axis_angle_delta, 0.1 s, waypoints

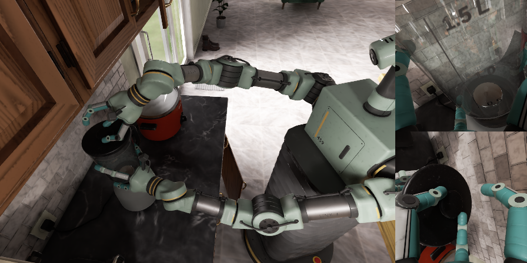R 811 -136 1335, 82 0 -58, 28 -87 41, 60, tips 0 -34 148, 38 21 146, -30 20 150. L 823 -116 1163, 77 -64 0, -64 -76 11, 142, tips 0 94 139, 70 -42 146, -66 -40 148. Camera 601 347 1781, -10 -66 -74, -98 21 -6

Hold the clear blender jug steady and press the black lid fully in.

right position: 0.2 -0.7 -1.8; gripper: 4.5; thumb: 0.0 0.8 -0.2; index: 0.0 0.0 0.0; middle: 0.9 -1.1 -0.3
left position: -0.1 -0.1 -0.1; rotation: 0.95 -0.23 -0.20 0.4; gripper: 13.8; thumb: -0.2 -1.2 0.6; index: -0.5 0.6 0.2; middle: 1.2 1.5 0.4
